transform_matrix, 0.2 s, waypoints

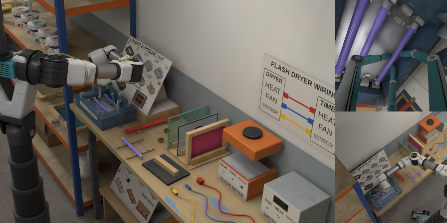R 623 -125 45, 21 -14 -97, 79 -55 26, 29, tips 0 -7 199, 21 18 200, -22 18 200. Base. Camera -1400 -1221 1331, 81 31 -50, 37 -93 1
matrix: 0.570 0.794 0.212 0.623 0.822 -0.552 -0.144 -0.125 0.003 0.256 -0.967 0.045; gripper: 0.029; thumb: 0.000 -0.007 0.199; index: 0.021 0.018 0.200; middle: -0.022 0.018 0.200
base: 0.000 0.000 0.000

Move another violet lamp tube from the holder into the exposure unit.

matrix: 0.570 0.794 0.212 0.623 0.821 -0.552 -0.144 -0.125 0.003 0.256 -0.967 0.045; gripper: 0.062; thumb: 0.000 -0.023 0.201; index: 0.037 0.027 0.200; middle: -0.038 0.027 0.200
